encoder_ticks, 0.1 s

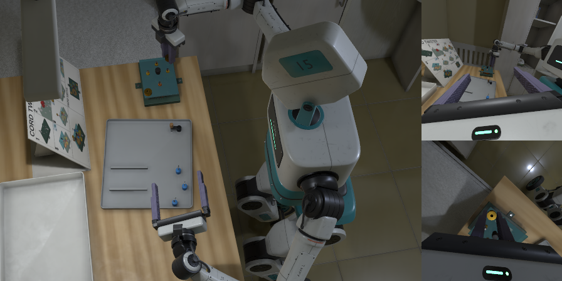R joints 62 77 -59 92 -96 94 157, 427 -493 64, 0 0 -100, -59 81 0, 27. L joints 30 45 -14 105 -53 72 -37, 438 108 259, 2 -99 -10, -94 -6 33, 128. Torso joints 309. Base. Camera 491 847 1814, -9 -49 -87, -99 10 5
2757,2925,1379,3089,958,3122,3830,27,2394,2557,1887,3241,1442,2864,1627,128,309,0,0,2048

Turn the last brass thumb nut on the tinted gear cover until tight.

2756,2925,1380,3089,958,3122,3848,42,2394,2557,1887,3241,1442,2864,1627,128,309,0,0,2048
